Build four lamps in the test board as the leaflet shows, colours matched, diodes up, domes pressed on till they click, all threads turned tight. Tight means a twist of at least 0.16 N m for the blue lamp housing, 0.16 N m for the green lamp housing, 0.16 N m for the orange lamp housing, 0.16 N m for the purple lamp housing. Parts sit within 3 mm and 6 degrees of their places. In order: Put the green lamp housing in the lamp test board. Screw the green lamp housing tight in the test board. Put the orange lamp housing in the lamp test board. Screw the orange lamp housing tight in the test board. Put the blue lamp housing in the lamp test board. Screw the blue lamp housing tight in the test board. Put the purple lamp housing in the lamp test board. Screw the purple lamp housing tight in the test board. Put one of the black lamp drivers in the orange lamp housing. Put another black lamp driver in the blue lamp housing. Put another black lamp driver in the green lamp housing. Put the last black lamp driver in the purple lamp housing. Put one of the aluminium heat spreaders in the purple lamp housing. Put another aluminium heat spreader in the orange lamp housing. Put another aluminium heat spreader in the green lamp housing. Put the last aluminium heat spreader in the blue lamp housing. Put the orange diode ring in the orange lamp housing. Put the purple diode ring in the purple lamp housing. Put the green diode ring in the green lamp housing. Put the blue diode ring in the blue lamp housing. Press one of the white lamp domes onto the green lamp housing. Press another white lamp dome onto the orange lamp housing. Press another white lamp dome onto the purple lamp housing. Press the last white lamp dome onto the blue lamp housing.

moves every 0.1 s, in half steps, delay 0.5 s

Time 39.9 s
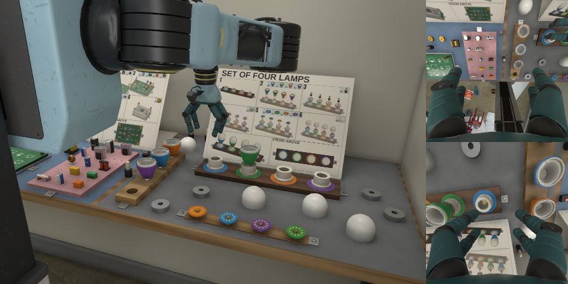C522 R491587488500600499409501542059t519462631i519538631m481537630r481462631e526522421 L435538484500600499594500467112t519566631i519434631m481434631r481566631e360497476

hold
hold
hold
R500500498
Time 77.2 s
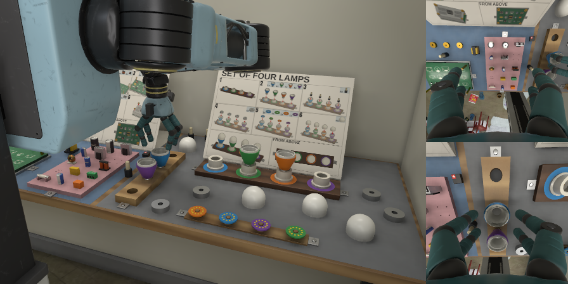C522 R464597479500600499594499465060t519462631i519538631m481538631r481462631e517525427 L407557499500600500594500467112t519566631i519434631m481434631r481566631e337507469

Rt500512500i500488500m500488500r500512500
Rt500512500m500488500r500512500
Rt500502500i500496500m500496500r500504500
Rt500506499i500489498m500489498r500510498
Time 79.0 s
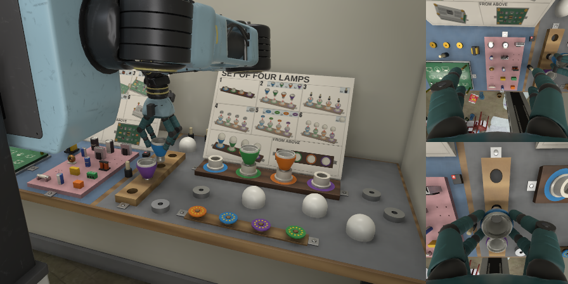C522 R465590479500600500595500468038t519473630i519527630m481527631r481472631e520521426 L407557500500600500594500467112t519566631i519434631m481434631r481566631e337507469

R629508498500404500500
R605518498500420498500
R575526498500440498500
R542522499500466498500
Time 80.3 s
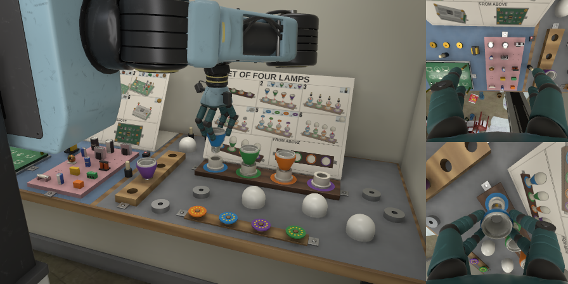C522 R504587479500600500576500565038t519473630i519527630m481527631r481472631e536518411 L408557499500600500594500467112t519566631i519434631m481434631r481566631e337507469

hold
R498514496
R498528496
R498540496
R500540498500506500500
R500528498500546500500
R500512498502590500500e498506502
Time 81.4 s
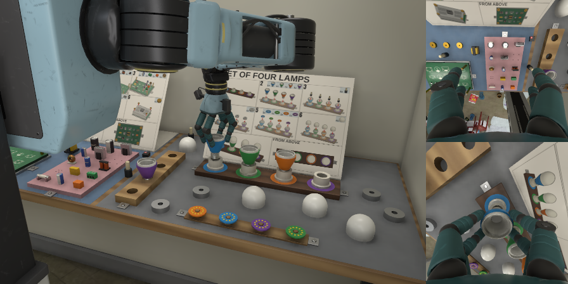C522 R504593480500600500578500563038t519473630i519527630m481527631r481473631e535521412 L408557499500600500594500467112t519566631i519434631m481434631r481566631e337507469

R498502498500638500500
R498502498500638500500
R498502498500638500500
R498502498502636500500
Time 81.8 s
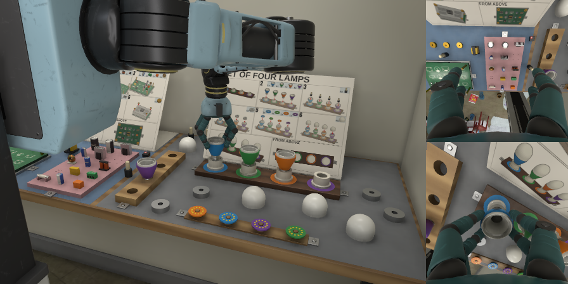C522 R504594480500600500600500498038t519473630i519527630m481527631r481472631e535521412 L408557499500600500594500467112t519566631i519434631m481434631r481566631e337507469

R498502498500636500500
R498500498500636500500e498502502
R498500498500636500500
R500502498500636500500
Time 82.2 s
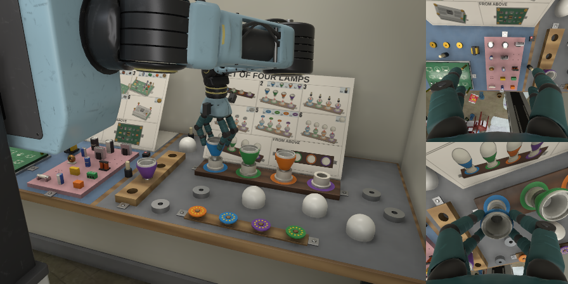C522 R504594479500600500566500425038t519473630i519527630m481527631r481472631e535522412 L408557499500600500594500467112t519566631i519434631m481434631r481566631e337507469

R500502498500638500500
R500500498500638500500
R500500498500638498500
R500502498500636498500
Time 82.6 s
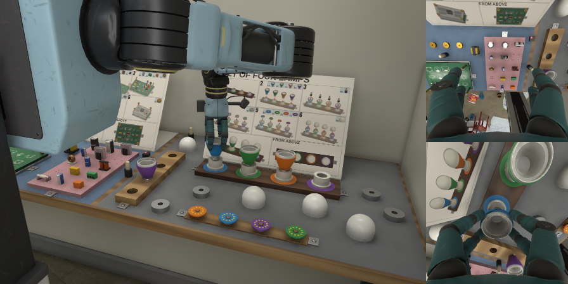C522 R504594479500600499489499401038t519473630i519527630m481527631r481472631e535523411 L408557499500600500594500467112t519566631i519434631m481434631r481566631e337507469

R500500498500636498500
R500500498500636500500e498504502
R500500498500638500500
R500500498500630500500
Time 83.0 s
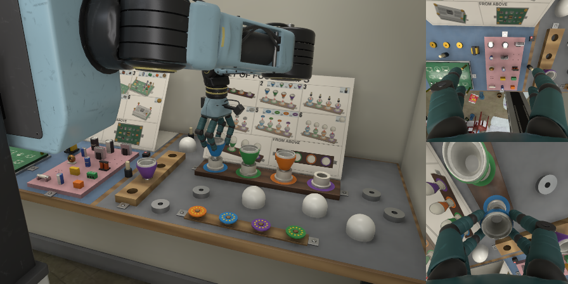C522 R504595479499600500420499440038t519473630i519527630m481527631r481472631e535524411 L407557499500600500594500467112t519566631i519434631m481434631r481566631e337507469

R500500498500592498500
hold
hold
hold
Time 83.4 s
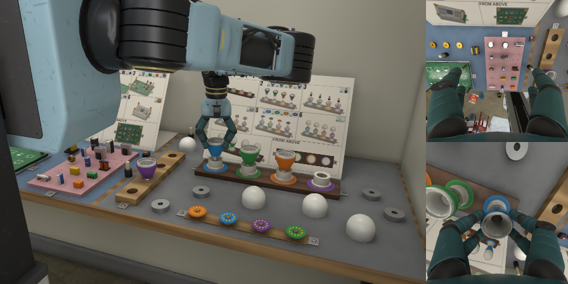C522 R504595479500600500402500518038t519473630i519527630m481527631r481472631e535525411 L408557499500600500594500467112t519566631i519434631m481434631r481566631e337507469

hold
Rt499508498i501486497m501486496r501515496
Rt500503499i500495499m500495499r500505499
Rt500499500i500501500m500501500r500499500
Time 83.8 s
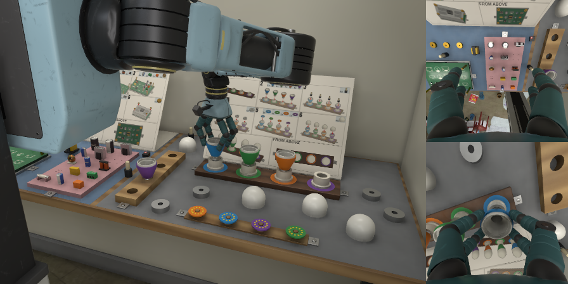C522 R504595480500600500423500563038t519473630i519527630m481527631r481472631e535526410 L408557499500600500594500467112t519566631i519434631m481434631r481566631e337507469

Rt500497500i500503500m500503500r500497500
Rt500496500i500504500m500504500r500496500
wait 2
R498500498
R498500498500494500500m500501500
R498500498500456500500i500501500m500501500
R500498498500412502500
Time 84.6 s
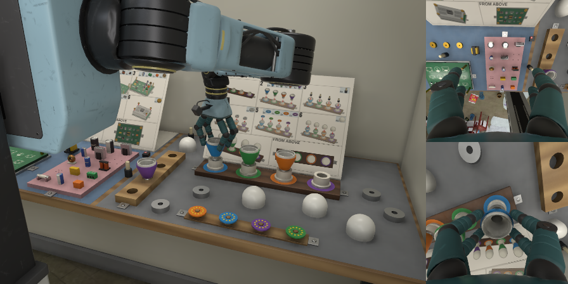C522 R504595480500600500423500564045t519469630i519530630m481530631r481469631e535526411 L408557499500600500594500467112t519566631i519434631m481434631r481566631e337507469

R500498498500380502500t499499501i500501501
R500498498500368500500
R498500496500366500500m500501501
R498500496500366500500
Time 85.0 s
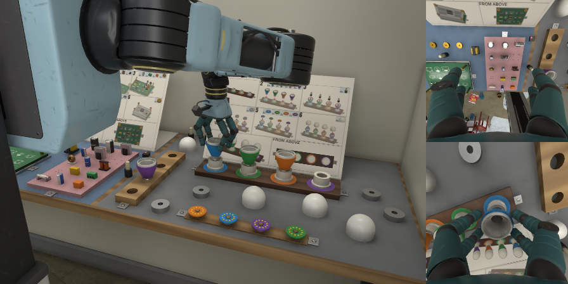C522 R504595480500600500419500558047t519468630i519532630m481532631r481468631e535526411 L408557499500600500594500467112t519566631i519434631m481434631r481566631e337507469

R498500498500366500500
R500498498502366500500e499488506
R500498498502364500500
R500498498502364500500
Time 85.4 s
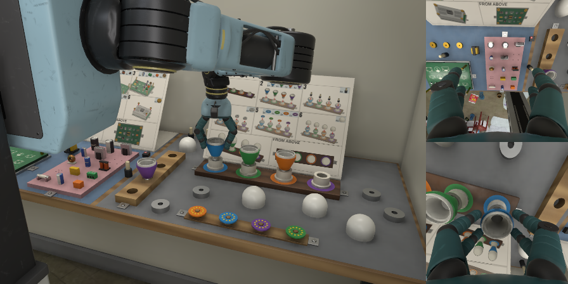C522 R504595480500600500401500487049t518467631i519533631m481532631r481468631e535525411 L408557499500600500594500467112t519566631i519434631m481434631r481566631e337507469

R500498498500366500500
R500498498500366500500
R500498498500366500500
R500498498500366500500
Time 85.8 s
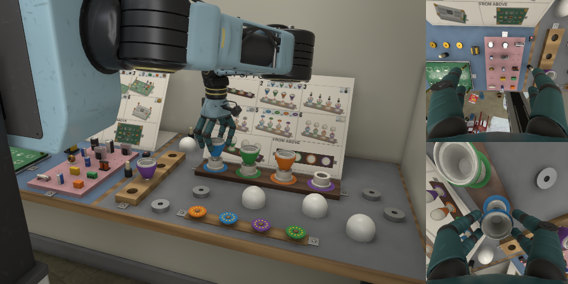C522 R504595479500600500450500413049t518467631i519533631m481533631r481468631e535524411 L408557499500600500594500467112t519566631i519434631m481434631r481566631e337507469

R500500498502366500500
R498500498502364500500
R498500498500364500500
R500498498500366500500
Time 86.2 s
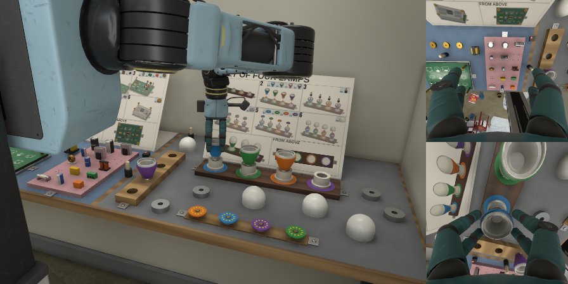C522 R504595479500600500518500402049t518467631i519533631m481533631r481468631e535523411 L408557499500600500594500467112t519566631i519434631m481434631r481566631e337507469

R500498498500366500500
R500498498500366500500e497490506
R500498498500364500500
R500498498500366502500
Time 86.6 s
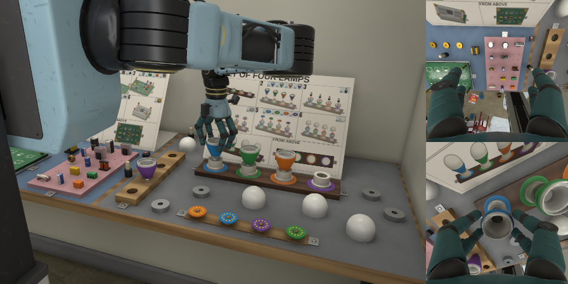C522 R504595480500600500584500446049t518467631i519533631m481533631r481468631e535522412 L408557499500600500594500467112t519566631i519434631m481434631r481566631e337507469

R500500496500366502500
R500500498500372500500
R500498498500410500500
R498498498500454500500
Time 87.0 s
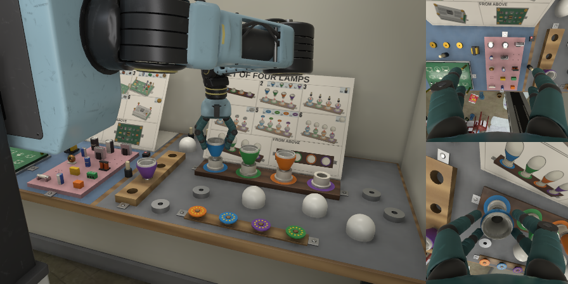C522 R504595480500600500597500524049t518467631i519533631m481533631r481468631e535521412 L408557499500600500594500467112t519566631i519434631m481434631r481566631e337507469

hold
Rt500505500i500495500m500495500r500505501
hold
Rt500505500i500495500m500494500r500505500
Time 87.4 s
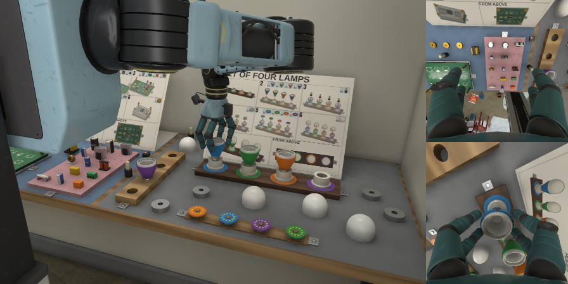C522 R504595479500600500556500583049t518467631i519533631m481533631r481468631e535521412 L408557499500600500594500467112t519566631i519434631m481434631r481566631e337507469

Ri500498500m500498500r500502500
Rt500505499i500491498m500491498r500508498
Rt500511497i500483495m500483495r500517495
R500498498500506500500t500514496i500477493m500477493r500522493
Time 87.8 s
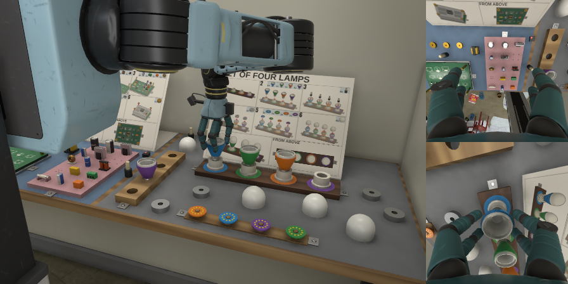C522 R504595479500600500550500586044t518470631i519530631m481530632r481470631e535521412 L408557499500600500594500467112t519566631i519434631m481434631r481566631e337507469

R500498498500544500500i500479493
R500498498500588500500i500480494
R500498498502620500500
R500498498502632500500
R500498498500636500500e498500504
R500498498500636500500
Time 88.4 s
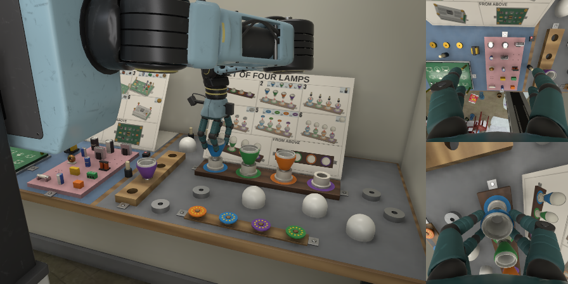C522 R504595479500600499557500583037t518473631i519527631m481528631r481473631e535521412 L408557499500600500594500467112t519566631i519434631m481434631r481566631e337507469

R500498498500636500500
R500498498500636498500
R498498498500636500500
R498498498500636500500
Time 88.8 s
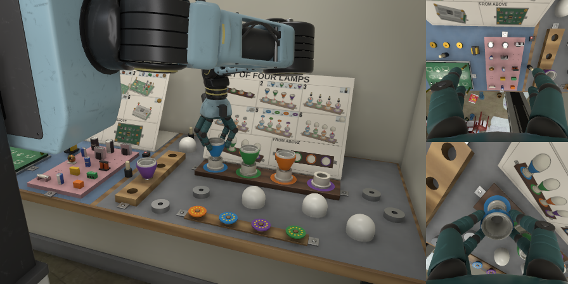C522 R504595480500600500598500522037t518473631i519527631m481527631r481473631e535522412 L408557499500600500594500467112t519566631i519434631m481434631r481566631e337507469

R498498496500634500500
R498498496500634500500
R498498498498636500500
R498498498498636500500e495502506
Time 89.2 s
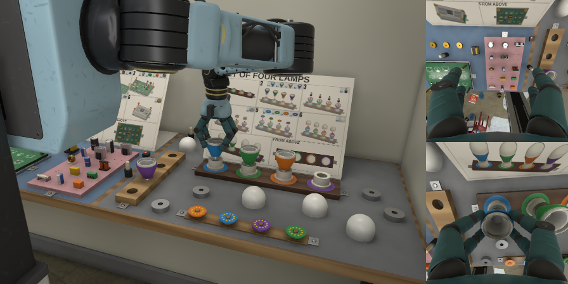C522 R504595480500600500583500444037t518473631i519527631m481528631r481474631e535522412 L408557499500600500594500467112t519566631i519434631m481434631r481566631e337507469

R498498498500636500500
R498498498500634498500
R498498498500636500500
R498498498498636500500
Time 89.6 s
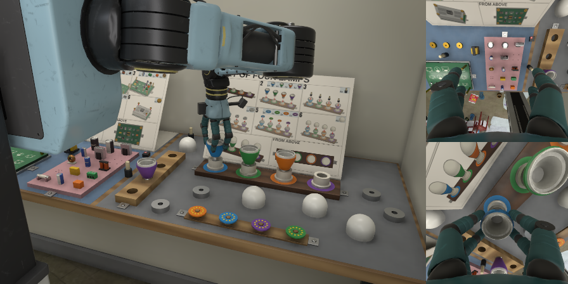C522 R504595480500600500516500401037t518473631i519527631m481527631r481474631e536523411 L408557500500600500594500467112t519566631i519434631m481434631r481566631e337507469

R498498498500636500500
R498498498500636500500
R498498498500634500500
R498498498500636500500e498502502
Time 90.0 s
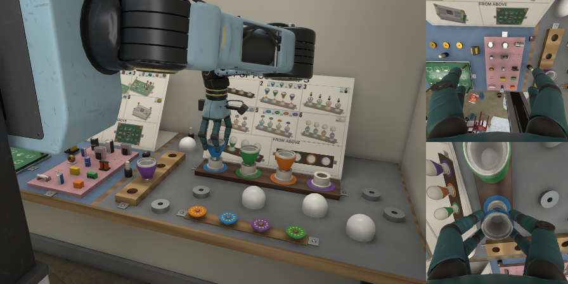C522 R504596480500600500439500421037t518473631i519527631m481527631r481474631e535524411 L408557499500600500594500467112t519566631i519434631m481434631r481566631e337507469

R498498498500636500500
R498498498500628500500t500510498i500485496m500484496r500515496
R498498498500590502500t500503499i500495499m500494499r500505499
Rt500499500i500501500m500501500r500499500
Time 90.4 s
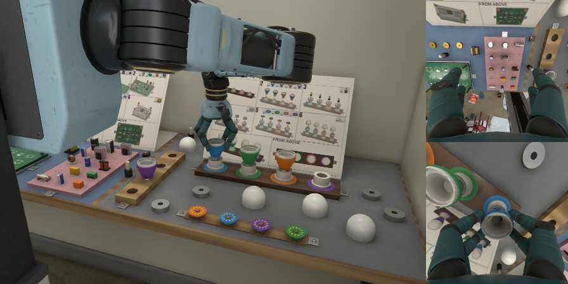C522 R504596479500600500400500491037t518473631i519527631m481527631r481474631e535526411 L408557499500600500594500467112t519566631i519434631m481434631r481566631e337507469

Rt500497500i500503500m500503500r500497500
R500498498500504500500t500496500i500505500m500505500r500496500
hold
R500498498
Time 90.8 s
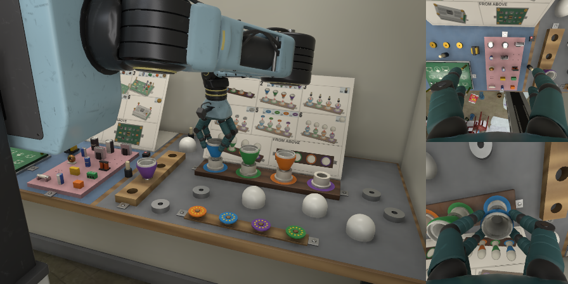C522 R504596479500600500420500560038t519473631i519527631m481528631r481473631e535526411 L408557499500600500594500467112t519566631i519434631m481434631r481566631e337507469

Rr500498500
Rt500499500i500501500
Ri500501500
hold
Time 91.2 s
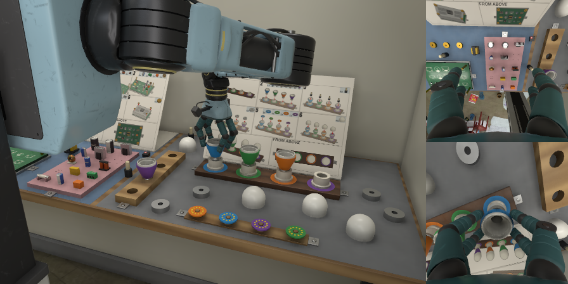C522 R504596479500600500425500566046t519469631i519531631m481532631r481469631e535526411 L408557499500600500594500467112t519566631i519434631m481434631r481566631e337507469

hold
R500498498500454500500
R500498498500408500500
R498498498500376500500
R498500498500368500500
R498500498500366500500
R500500498500364500500
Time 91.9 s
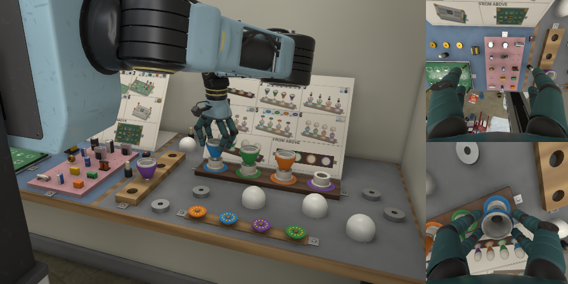C522 R504595479500600500416500555049t519468631i519532631m481533631r481468631e535526411 L408557499500600500594500467112t519566631i519434631m481434631r481566631e337507469

R500498498502364500500
R500498498502364500500e500488504
R500498498500364500500
R500498498500364500500
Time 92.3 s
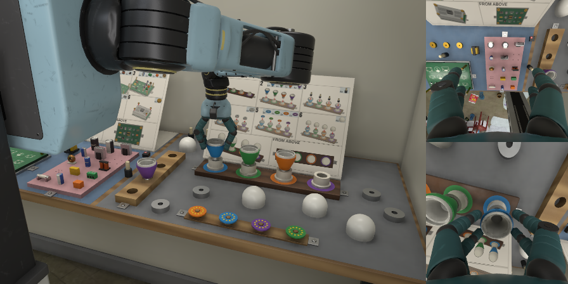C522 R504596479500600500401500489049t519468631i519532631m481533631r481468631e535525411 L408557499500600500594500467112t519566631i519434631m481434631r481566631e337507469

R498500498500364500500
R498500498502364500500
R500498498502366500500
R500498498500366500500
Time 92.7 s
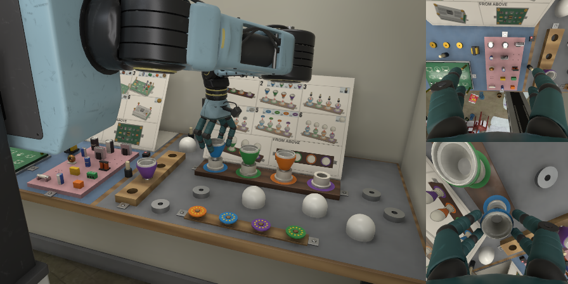C522 R504595480500600500449500414049t519468631i519532631m481533631r481468631e535524411 L408557499500600500594500467112t519566631i519434631m481434631r481566631e337507469

R500498498500366500500
R500498498500364500500
R500498498502364500500
R500500496500364500500
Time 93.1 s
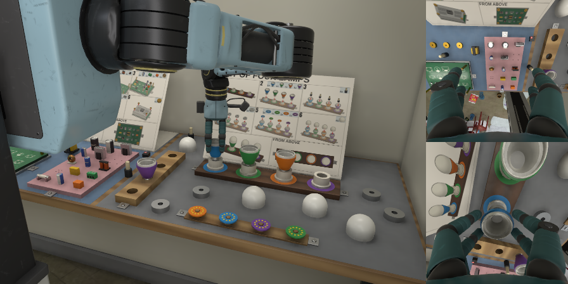C522 R504596480500600500518500402049t519468631i519532631m481533631r481468631e535523411 L408557499500600500594500467112t519566631i519434631m481434631r481566631e337507469

R500500496500364500500
R500500496500364500500e497488508
R498498498500366502500
R498498498500366502500
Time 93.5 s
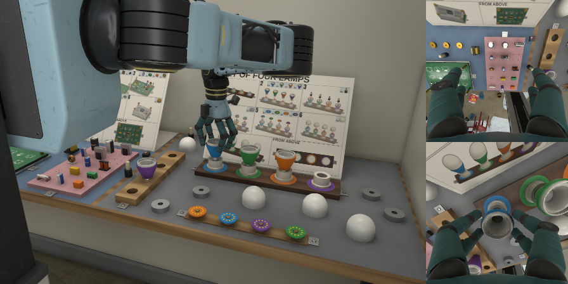C522 R504595480500600500584500445049t519468631i519532631m481533631r481468631e535522412 L408557499500600500594500467112t519566631i519434631m481434631r481566631e337507469

R500498498500366500500
R500498498500372500500
R500498498500410500500
R500498498500452500500
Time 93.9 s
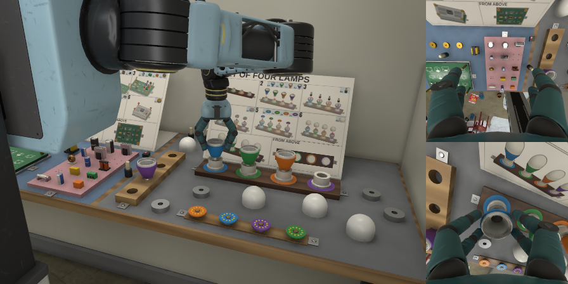C522 R504596479500600500597500524049t519468631i519532631m481533631r481468631e535521412 L408557499500600500594500467112t519566631i519434631m481434631r481566631e337507469

hold
Rt500505500i500495500m500495500r500505500
hold
Rm500495500
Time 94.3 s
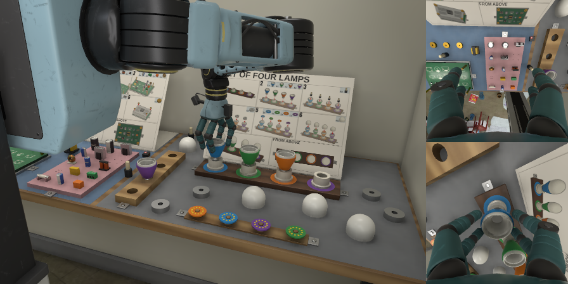C522 R504596479500600500553500585049t519468631i519532631m481533631r481468631e535520412 L408557499500600500594500467112t519566631i519434631m481434631r481566631e337507469

Rt500504500i500495500m500495500r500505500
Ri500493499m500493499r500507499
Rt500509498i500485496m500485496r500515496
R498500498500508500500t500514496i500478493m500478493r500521493
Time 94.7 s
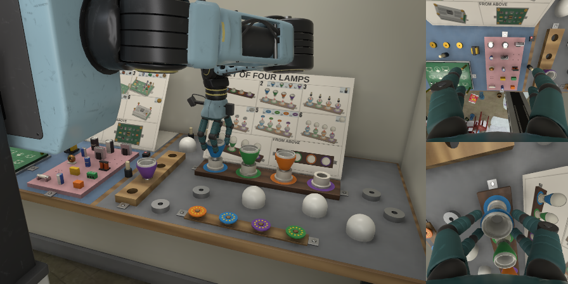C522 R504595479500600500550500587043t519471631i519530631m481530631r481470631e535520412 L408557499500600500594500467112t519566631i519434631m481434631r481566631e337507469

R498500498500546500500t500511497i500482495m500483495r500518495
R498498498500588500500t500508498i500486497m500487497r500514497
R500498498500620500500t500508498i500485496m500486496r500514496
R500500498502632500500t500510497i500483495m500483495r500517495
R500500498502636500500t500511497i500480494m500481494r500519494
R498498498500636500500t500512497m500480494r500520494
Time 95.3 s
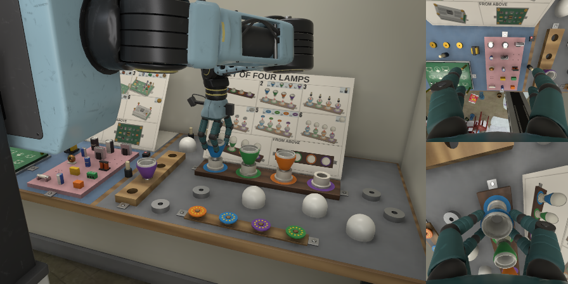C522 R504596479500600500553500585037t519473630i519527631m481527631r481473631e535520412 L408557499500600500594500467112t519566631i519434631m481434631r481566631e337507469

R498498498500636500500i500480494
R498498498500634500500e498500504
R500498498500634500500
R500498498500636500500
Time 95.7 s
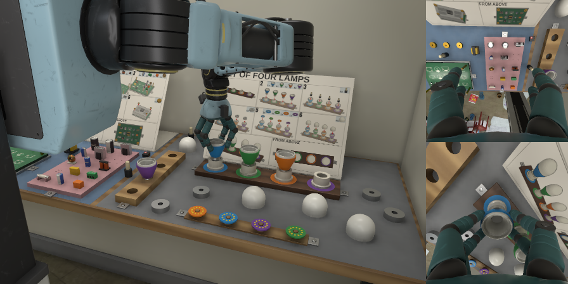C522 R504596479500600500595500532038t519473630i519527631m481527631r481473631e535522412 L408557499500600500594500467112t519566631i519434631m481434631r481566631e337507469

R500498498500636500500
R500498498500636498500
R500498498500636500500
R498498498500636500500
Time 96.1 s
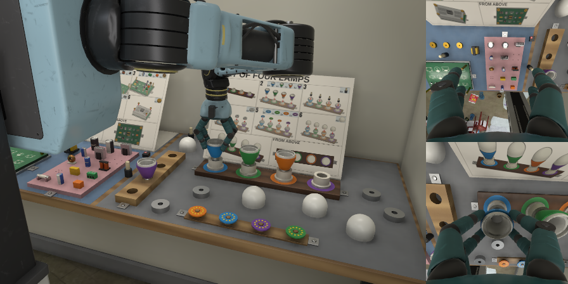C522 R504596479500600500588500453037t519474630i519527631m481527631r481473631e535522412 L408557499500600500594500467112t519566631i519434631m481434631r481566631e337507469

R500498498500636500500
R500498498500634500500
R498498498498634500500e496504504
R498498498498636500500
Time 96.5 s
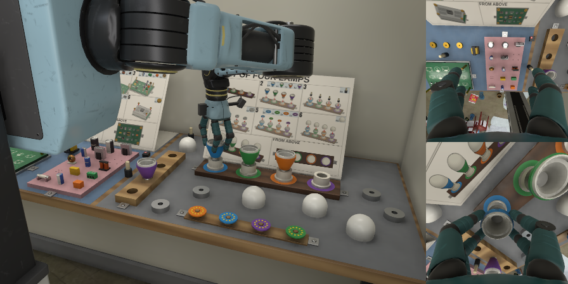C522 R504596479500600500526500403037t519474630i519527631m481527631r481473631e535523411 L408557499500600500594500467112t519566631i519434631m481434631r481566631e337507469

R498498498500636500500
R498498498500636500500
R498498498500634500500
R498498498498636500500e496506504
